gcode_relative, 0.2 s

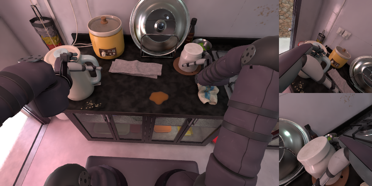R 741 -273 874, 64 62 -46, 71 -70 3, 114, tips 15 -34 132, 21 119 135, 4 119 135, -13 120 130, -29 120 112. L 465 228 1076, 77 -43 -47, -49 -87 0, 114, tips 15 24 137, 21 -109 141, 4 -109 141, -13 -110 136, -28 -111 118. Camera 45 3 1466, 59 3 -81, 5 -100 0

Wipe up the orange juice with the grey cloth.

T1 G91 G1 X-14.7 Y-15.0 Z10.6
T1 M100 (thumb) 0.1 -9.0 -8.0
T1 M100 (index) 0.0 9.0 -7.0
T1 M100 (middle) 0.0 8.5 -7.0
T1 M100 (ring) 0.0 10.0 -8.5
T1 M100 (little) -0.5 5.4 -4.5
